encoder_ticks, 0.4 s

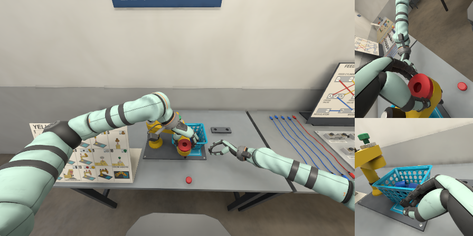R joints 27 67 -52 110 122 -13 13, 419 -156 117, -13 86 -50, 99 13 -2, 7, tips 12 28 105, 21 47 106, 6 48 105. L joints 68 39 -54 113 107 -81 13, 375 -20 236, 0 1 -100, 2 100 1, 46, tips 13 -10 104, 20 -69 105, 6 -69 105. Torso joints 300. Base. Head 2 40. Camera 114 1 633, 72 2 -70, 3 -100 0
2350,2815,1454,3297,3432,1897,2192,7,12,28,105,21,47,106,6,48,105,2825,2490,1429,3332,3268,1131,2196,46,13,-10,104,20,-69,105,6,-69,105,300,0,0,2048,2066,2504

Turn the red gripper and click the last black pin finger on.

2166,2652,1646,3294,3551,1834,2089,0,14,43,100,18,38,102,5,40,101,2836,2455,1440,3246,3428,1054,1966,31,15,-38,97,19,-56,104,5,-53,101,299,0,0,2048,2066,2504
